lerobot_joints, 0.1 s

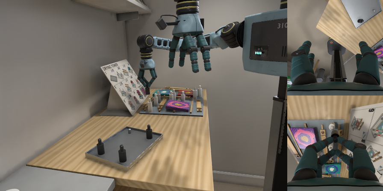R joints 44 76 -37 98 81 -99 53, 443 -441 155, -1 0 -100, 81 -59 0, 6, tips 18 -10 130, 19 12 130, -19 6 128, -19 -6 128. L joints 107 17 -88 77 -76 101 -29, 498 40 303, 0 0 -100, 0 -100 0, 112, tips 19 66 131, 19 -66 131, -19 -66 131, -19 66 131. Torso joints 711. Base. Camera 803 528 372, -31 -91 -26, -94 34 -6
{"right_j1.pos": 44.0, "right_j2.pos": 75.6, "right_j3.pos": -37.1, "right_j4.pos": 98.0, "right_j5.pos": 80.6, "right_j6.pos": -99.4, "right_j7.pos": 52.5, "right_grip.pos": 5, "right_thumb_x.pos": 18.3, "right_thumb_y.pos": -10.4, "right_thumb_z.pos": 130.2, "right_index_x.pos": 18.6, "right_index_y.pos": 11.8, "right_index_z.pos": 130.5, "right_middle_x.pos": -18.6, "right_middle_y.pos": 5.6, "right_middle_z.pos": 128.1, "right_ring_x.pos": -18.6, "right_ring_y.pos": -5.8, "right_ring_z.pos": 128.0, "left_j1.pos": 107.1, "left_j2.pos": 17.0, "left_j3.pos": -87.5, "left_j4.pos": 76.6, "left_j5.pos": -75.7, "left_j6.pos": 100.9, "left_j7.pos": -28.7, "left_grip.pos": 100, "left_thumb_x.pos": 18.6, "left_thumb_y.pos": 66.1, "left_thumb_z.pos": 131.0, "left_index_x.pos": 18.6, "left_index_y.pos": -66.1, "left_index_z.pos": 131.0, "left_middle_x.pos": -18.6, "left_middle_y.pos": -66.1, "left_middle_z.pos": 131.0, "left_ring_x.pos": -18.6, "left_ring_y.pos": 66.1, "left_ring_z.pos": 131.0, "t1.pos": 711.2, "forward.pos": 0.0, "left.pos": 0.0, "turn_left.pos": 0.0}

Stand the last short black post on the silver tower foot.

{"right_j1.pos": 53.5, "right_j2.pos": 57.5, "right_j3.pos": -42.2, "right_j4.pos": 91.4, "right_j5.pos": 70.7, "right_j6.pos": -105.5, "right_j7.pos": 59.1, "right_grip.pos": 0, "right_thumb_x.pos": 18.3, "right_thumb_y.pos": 1.3, "right_thumb_z.pos": 125.3, "right_index_x.pos": 18.6, "right_index_y.pos": -6.2, "right_index_z.pos": 122.1, "right_middle_x.pos": -18.6, "right_middle_y.pos": -5.2, "right_middle_z.pos": 122.8, "right_ring_x.pos": -18.6, "right_ring_y.pos": 5.0, "right_ring_z.pos": 122.8, "left_j1.pos": 107.0, "left_j2.pos": 17.1, "left_j3.pos": -87.5, "left_j4.pos": 76.7, "left_j5.pos": -75.7, "left_j6.pos": 100.9, "left_j7.pos": -28.6, "left_grip.pos": 100, "left_thumb_x.pos": 18.6, "left_thumb_y.pos": 66.1, "left_thumb_z.pos": 131.0, "left_index_x.pos": 18.6, "left_index_y.pos": -66.1, "left_index_z.pos": 131.0, "left_middle_x.pos": -18.6, "left_middle_y.pos": -66.1, "left_middle_z.pos": 131.0, "left_ring_x.pos": -18.6, "left_ring_y.pos": 66.1, "left_ring_z.pos": 131.0, "t1.pos": 711.8, "forward.pos": 0.0, "left.pos": 0.2, "turn_left.pos": 0.0}
